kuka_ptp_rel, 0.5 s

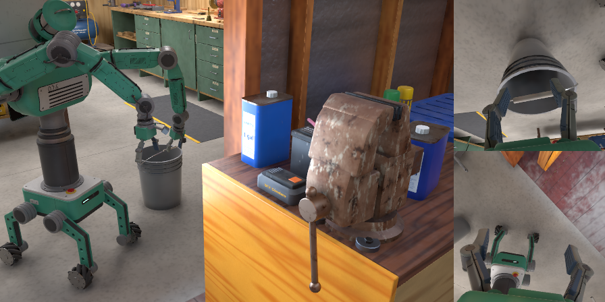R joints 122 -10 26 81 -25 -44 41, 543 -54 655, 0 0 -100, 0 -100 0, 116. L joints 99 33 -11 93 -32 -18 -25, 288 583 404, -31 12 -94, -39 -92 0, 71. Torso joints 77. Base. Camera 1447 -1367 1339, -36 85 -39, 92 39 0

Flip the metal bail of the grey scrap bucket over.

L: PTP_REL {A1 -3.04, A2 0.29, A3 1.43, A4 -2.32, A5 0.25, A6 0.34, A7 -0.08}
SET_base({forward 0.0, left 0.2, turn_left 0.04})
